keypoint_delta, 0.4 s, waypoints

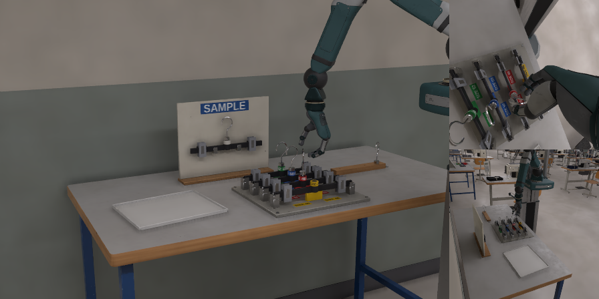R 270 418 1779, -46 80 38, 62 60 -51, 35, tips 15 22 124, 21 72 125, 4 72 125. Base. Camera 593, 0 23 97, 100 1 0

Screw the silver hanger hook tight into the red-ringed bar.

R502503507489498490499503491i500500500m500500500 B500500500
